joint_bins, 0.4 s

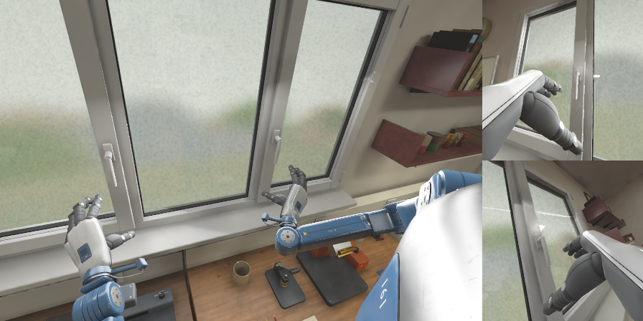R joints -12 53 -29 120 -67 -112 145, 516 -584 1403, 75 -65 -15, -40 -62 67, 136, tips 21 -16 175, 30 149 177, 5 149 178, -18 150 173, -40 147 146. L joints 21 10 -28 89 -142 5 -163, 868 -50 1401, 57 -74 -36, -68 -17 -72, 136, tips 21 16 175, 30 -146 178, 5 -149 178, -17 -150 172, -40 -147 146. Torso joints 850. Camera 274 216 1984, 41 -75 -52, -84 -53 9

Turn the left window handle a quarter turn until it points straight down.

127 128 128 129 127 127 127 254 128 128 128 128 128 128 128 128 128 128 128 128 128 128 128 127 128 129 130 127 129 128 255 128 128 128 128 128 128 128 128 128 128 128 128 128 128 128 128
